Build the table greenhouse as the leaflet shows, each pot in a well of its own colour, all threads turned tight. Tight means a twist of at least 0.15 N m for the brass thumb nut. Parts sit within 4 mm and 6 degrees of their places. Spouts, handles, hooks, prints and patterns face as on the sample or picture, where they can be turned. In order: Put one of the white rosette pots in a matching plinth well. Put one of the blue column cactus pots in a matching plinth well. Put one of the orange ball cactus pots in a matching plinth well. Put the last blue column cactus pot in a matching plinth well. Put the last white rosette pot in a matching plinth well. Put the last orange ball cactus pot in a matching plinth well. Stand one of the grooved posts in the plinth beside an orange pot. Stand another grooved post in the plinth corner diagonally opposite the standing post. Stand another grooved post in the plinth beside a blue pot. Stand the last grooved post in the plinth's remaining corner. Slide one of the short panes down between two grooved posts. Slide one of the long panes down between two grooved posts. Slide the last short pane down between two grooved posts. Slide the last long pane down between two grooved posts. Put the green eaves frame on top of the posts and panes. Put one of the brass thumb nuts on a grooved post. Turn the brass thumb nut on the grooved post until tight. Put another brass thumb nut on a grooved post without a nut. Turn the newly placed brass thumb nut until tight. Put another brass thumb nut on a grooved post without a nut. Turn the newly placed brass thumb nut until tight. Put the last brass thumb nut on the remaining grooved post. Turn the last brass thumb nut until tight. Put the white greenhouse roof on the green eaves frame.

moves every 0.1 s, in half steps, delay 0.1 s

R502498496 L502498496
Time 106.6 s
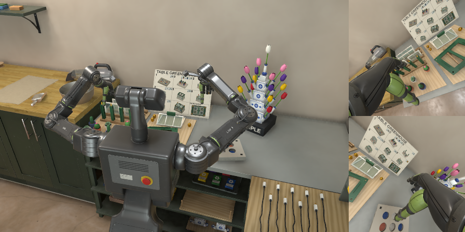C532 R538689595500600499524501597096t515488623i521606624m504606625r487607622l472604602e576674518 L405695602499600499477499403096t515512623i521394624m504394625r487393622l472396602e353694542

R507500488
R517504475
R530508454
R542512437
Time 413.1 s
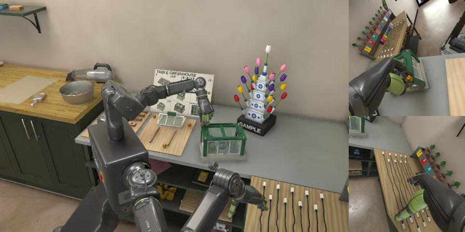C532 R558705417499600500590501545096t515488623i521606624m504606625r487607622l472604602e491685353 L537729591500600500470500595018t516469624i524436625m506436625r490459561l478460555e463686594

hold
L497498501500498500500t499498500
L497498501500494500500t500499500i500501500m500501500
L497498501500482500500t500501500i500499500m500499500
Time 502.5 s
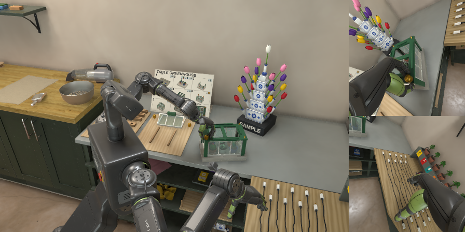C532 R558705417499600500590501544096t515488623i521606624m504606625r487607622l472604602e491685353 L538729557500600500411500454031t516475624i523429626m506430625r490459561l479461554e457665594

Lt499500500m500501500r500500502
Lr500500502l501500502
Lr500500502
Lr500500502l501500502
Li500501500r500501503l500500502
L499498502500494500500t500496499i499503499m500502499r500501501l500500501
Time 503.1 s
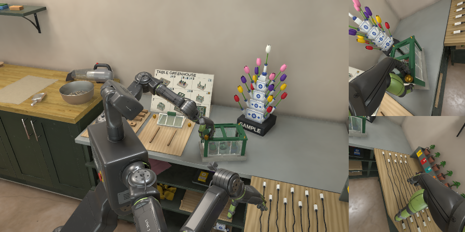C532 R558705417499600500590501545096t515488623i521606624m504606625r487607622l472604602e491685353 L538729557500600500411500454030t516476624i524431626m506431625r490459564l479461558e457665594

L500498500500482500500t500501500i500501500m500501500r500501501
L500498500500454500500t500495499i500502499m500502499r500500499
L499498502500424500500t500491498i500504499m500504499r500500497l500499498e557486457
L498498499500410500500t499501501i500499501m500499501r500500501l500500501
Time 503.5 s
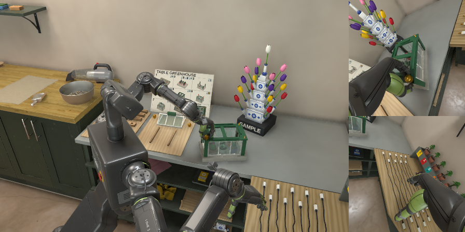C532 R558705417499600500590501545096t515488623i521606624m504606625r487607622l472604602e491685353 L538729557499600500420499440027t516474624i524433625m506432625r490460566l479461559e461664591

L498498499500414500500i500497501m500498501l500500501e562492446
L499498502500446500500t501505502r500500502
Lt501502500
hold
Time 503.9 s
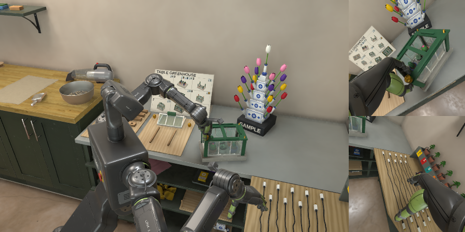C532 R558705417499600500590501544096t515488623i521606624m504606625r487607622l472604602e491685353 L539729557500600500465500406028t515475625i524432626m506432625r490460566l479461560e472662582

Lt500499500
Lt500494500i500505500m500505500
L497498497500506500500t500495500
L497498497500516500500t500495500i500505500m500505500
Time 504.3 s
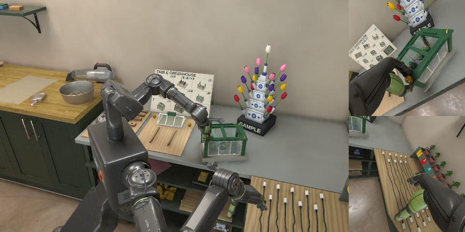C532 R558705417499600500590501545096t515488623i521606624m504606625r487607622l472604602e491685353 L539729557500600500466500406024t515472625i524434626m506434625r490460566l479461560e472662582

L496498498500544500500t500496499i500502499m500501499r500500499l500500499
L497498501500572500500t500495499i500502499m500501499r500500497l501500498
L496498500500586500500t500495499i499503499m500503499l501500497e438506550
L495498502501584498500r500500497
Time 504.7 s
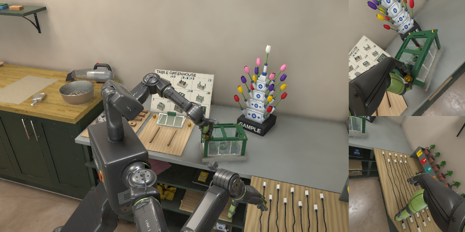C532 R558705417499600500590501545096t515488623i521606624m504606625r487607622l472604602e491685353 L539729557499600500432499426019t516469624i524436625m506436625r490460564l479461558e463663589

L497496501499552497500m500502500r500500497l500500498
L498498499498518499500t499496499l500499498
L499498497500504500500t498496499i500505499r500499498
hold
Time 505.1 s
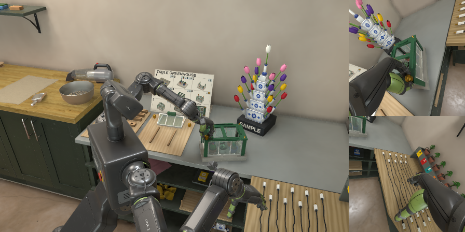C532 R558705417499600500590501545096t515488623i521606624m504606625r487607622l472604602e491685353 L538729557499600500413499451018t516469624i523435626m506438625r490460561l479461556e458665593

hold
L499498497
L500498496
L500498496500502500500
hold
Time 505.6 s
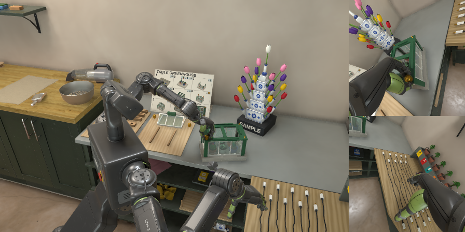C532 R558705417499600500590501545096t515488623i521606624m504606625r487607622l472604602e491685353 L538729557499600500412500452017t515469624i524436626m506437625r491459560l479460555e458665593

hold
hold
L499498497498502499500t501488496i499508498m500505498
Lt502476490i498514495m500511495r499499499l500500499
Lt504465483i497519492m500516492r499499498l500499498
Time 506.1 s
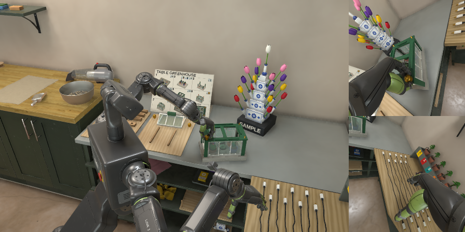C532 R558705417499600500590501545096t515488623i521606624m504606625r487607622l472604602e491685353 L538729557499600500412499453015t515467624i524437625m506438625r490459560l479460555e458665593

L498498499500504500500r500499497
L500496500500524500500t504465483i496520492m499517492l500499498
L500496500500538500500t503466483r500499498l500499498e477502514
L498496499501530498500t502467484i496519493m499514493
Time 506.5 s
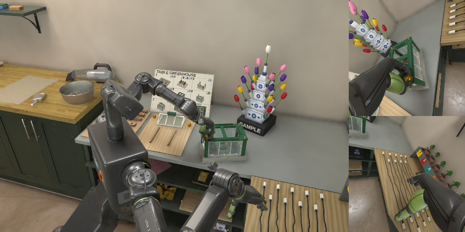C532 R558705417499600500590501545096t515488623i521606624m504606625r487607622l472604602e491685353 L539729556499600500407499463013t517467624i524437625m505440624r490458558l478459552e457666594

Lt500470486i497518494m500511495r499499499
Lt498473488i498517494m501510496
Lt497475489i498517494m501509496r500499499
L500496500498502499500t496478491i498515495m501508496
L500498500498516499500t496479492i498514495m501507497
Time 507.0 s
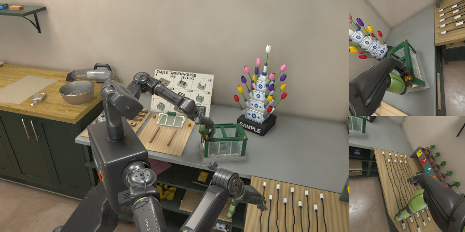C532 R558705417499600500590501545096t515488623i521606624m504606625r487607622l472604602e491685352 L539729556500600500404500472014t518467624i524436626m505440624r490457556l478458551e454666596

L500498500500528500500t495480492
L498496499500522500500t494480493i498513496
Lt493479492m500506497
L499498497t492477491i498515495m500507497
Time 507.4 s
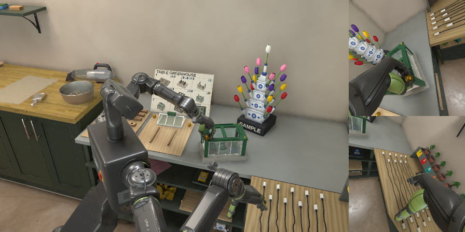C532 R558705417499600500590501545096t515488623i521606624m504606625r487607622l472604602e491685352 L539729557500600500401500485014t520467624i523436626m506440624r490457556l478458551e452667597

hold
L499498497500504500500t492476490
L499498497500516500500t491476490
L501498498500528500500
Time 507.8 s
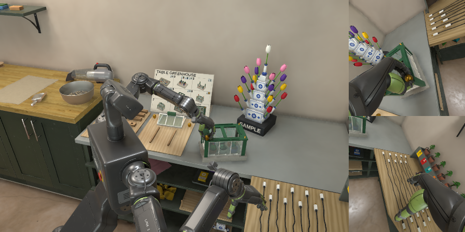C532 R558705417499600500590501545096t515488623i521606624m504606625r487607622l472604602e491685353 L539729557500600500401500489014t520467624i524436626m505441624r490457556l478458551e452668597

L501498498500522500500
Lt489476490
hold
hold
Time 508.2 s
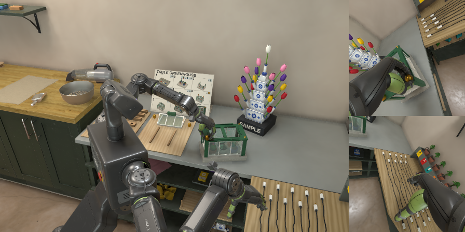C532 R558705417499600500590501545096t515488623i521606624m504606625r487607622l472604602e491685352 L539729557500600500400500498014t520467624i524436626m505441624r490457556l478458551e451668598

L499498497500518500500t488477490m501506497
L499498497500532500500
L499498497500524500500
L499498497
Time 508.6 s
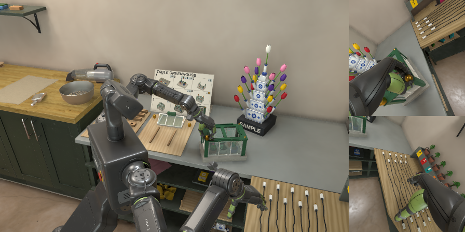C532 R558705417499600500590501545096t515488623i521606624m504606625r487607622l472604602e491685352 L539729557500600500401500511014t520467624i524436626m505441624r490457556l478458551e450669598

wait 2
Lt494488496i499508498m501503499
Lt501500500i500501500m500501500
Lt500502500i500498500m500498500
Lt498504500i500496500m500495500
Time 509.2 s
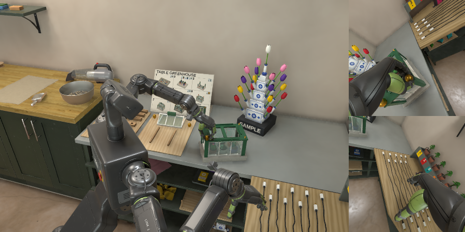C532 R558705417499600500590501545096t515488623i521606624m504606625r487607622l472604602e491685352 L539729557500600500401500512015t522468624i524435626m505441624r490457556l478458551e450670599

Lt496506500i500494499m500491500r500501502l500501501
Lt494506500i500496500m501491501r500500504l500500503
Li500499500r500501504l500501504
Lt497502500m501498501r500503504
